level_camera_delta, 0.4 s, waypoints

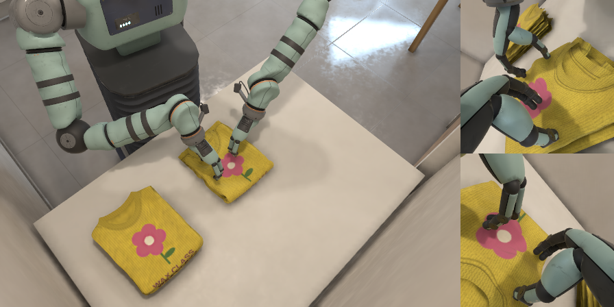R -24 949 484, 0 100 0, 66 0 -75, 55, tips 13 5 104, 18 73 105, 3 73 105. L 59 949 560, 0 100 2, 49 -1 87, 43, tips 13 -11 104, 17 -68 105, 4 -67 106. Base. Camera 996, 3 87 49, 100 -4 0

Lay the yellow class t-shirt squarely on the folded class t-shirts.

R480486513501487501501t500499500i500500500m500500500 L486485525500467499505t500502500i500497500m500498500 B500500500
